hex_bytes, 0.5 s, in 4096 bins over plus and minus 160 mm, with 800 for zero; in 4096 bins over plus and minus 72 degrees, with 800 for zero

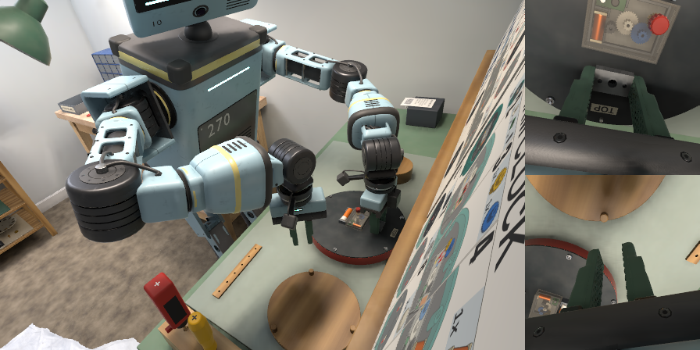R -4 522 484, 0 100 -1, -100 0 -1, 21. L 191 596 570, 1 100 -1, 60 0 80, 35. Base. Camera 651, -10 57 82, 98 18 0

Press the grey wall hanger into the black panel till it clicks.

800800800800800800CFD801808890800800800C63800800800
